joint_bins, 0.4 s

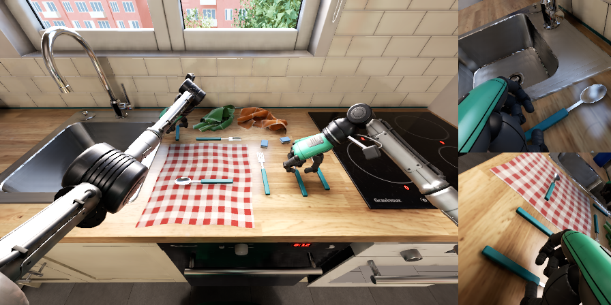R joints 41 46 -29 91 89 -89 -64, 475 -221 166, 0 0 -100, 0 100 0, 14, tips 18 26 106, 17 68 107, 6 43 74, -10 40 66, -21 39 60. L joints 70 1 -35 37 -8 -93 114, 697 214 180, 32 -1 -95, 3 -100 2, 14, tips 17 -26 106, 18 -67 107, 6 -43 74, -9 -41 66, -22 -39 60. Torso joints 290. Base. Head 0 39. Camera 120 0 590, 73 0 -69, 0 -100 0

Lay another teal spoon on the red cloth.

128 128 128 128 128 128 128 38 128 128 128 128 128 128 128 128 128 128 128 128 128 128 128 142 115 129 83 126 154 140 38 128 128 128 128 128 128 128 128 128 128 128 128 128 128 128 128 128 128 128 128 128
